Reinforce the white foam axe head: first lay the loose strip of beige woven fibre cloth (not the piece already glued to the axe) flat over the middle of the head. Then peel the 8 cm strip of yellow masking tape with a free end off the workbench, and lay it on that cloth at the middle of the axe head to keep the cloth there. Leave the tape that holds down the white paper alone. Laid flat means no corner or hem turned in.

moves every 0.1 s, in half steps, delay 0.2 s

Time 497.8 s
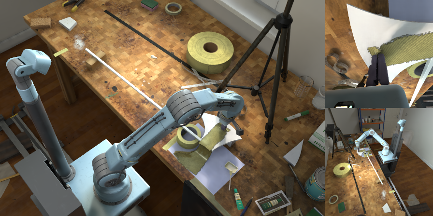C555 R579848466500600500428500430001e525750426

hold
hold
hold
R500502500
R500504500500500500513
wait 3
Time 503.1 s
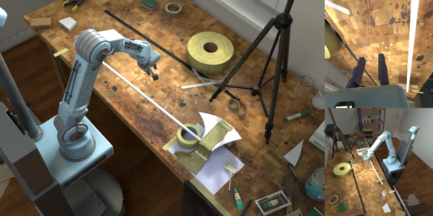C555 R489830532522596520431529434032e444728473

R420500530510500490500e452490506
R429498529510500490500e464494502
R430500527510502490500e464496505
R429500526508502491500e462496509
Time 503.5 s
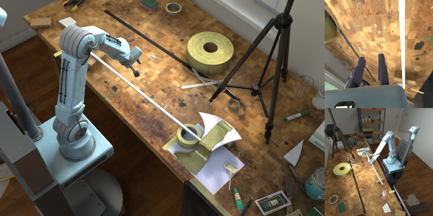C555 R471830539530591527434541437032e431724475

R428500527508502491500
R426498528510502490500
R418500531512502489500
R412498533512502489500
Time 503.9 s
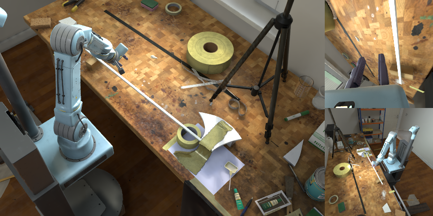C555 R455830545538587533437550441032e422723476

R406498535513502488500
R401498537514502485500
R399498539512502486500
R401500537512502486500
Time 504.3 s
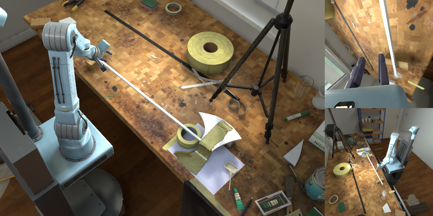C555 R435829552546579541442561447032e414724480

R402498536513502488503
R402500536513500488500
R404502535512500486500
R402508536512502486500
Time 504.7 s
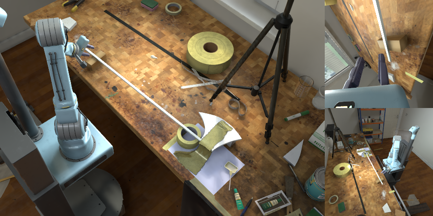C555 R413828560554569547448572454035e404728489

R402512536512502486500
R404518535512500486500
R404526535514500485500
R408534534512502486500
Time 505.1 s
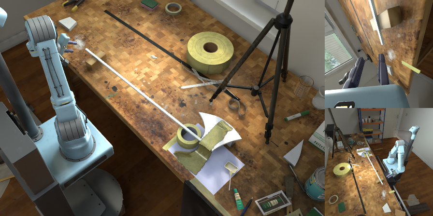C555 R391830568562558553456581462035e391735499

R412540533512502486500
R414544532512500486500
R413550531510500487500
R416552531510500487500
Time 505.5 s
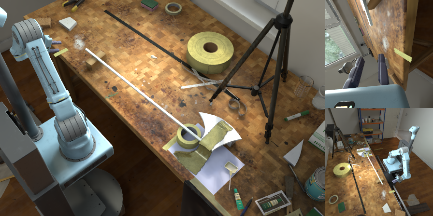C555 R371838575568546557465589470035e373748509

R420550530510500487500
R448532517508500491500
R482512506
hold
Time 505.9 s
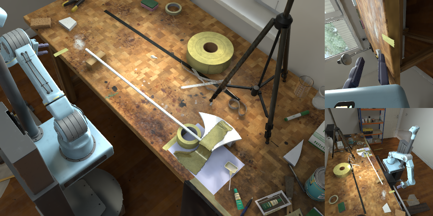C555 R353849582572535560473594477035e355767514

hold
R506524501
R514548502
R515560504
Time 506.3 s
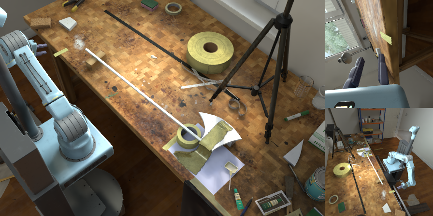C555 R352850582572534560474594479035e353770514

R516556505500498500500
R521542512
R528526517
R527508520
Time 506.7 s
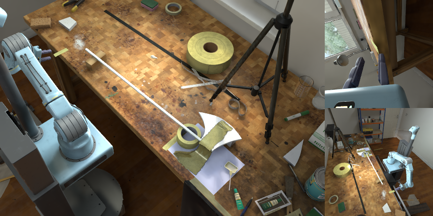C555 R356862583572534561474594478035e352777518

R524498519
R516488515
R508484507
R504488502
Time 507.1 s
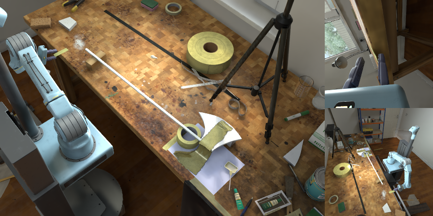C555 R361864587572534561474594478035e354779522

hold
hold
R500500500500500500465
hold
